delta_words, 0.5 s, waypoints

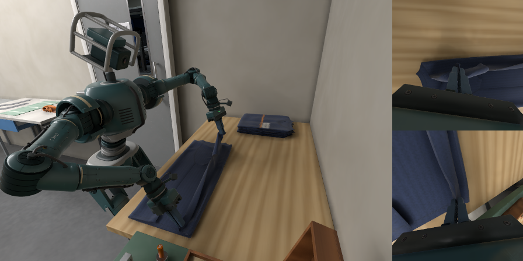R -91 568 509, 49 85 -19, 78 -53 -33, 4. L 108 441 969, 26 94 -20, -61 0 -80, 4. Base. Camera 1402, -2 40 91, 100 6 0

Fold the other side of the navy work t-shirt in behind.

R right 0 tipleft 1 close 4 L right 45 up 29 near 18 ccw 1 open 2 B499500500
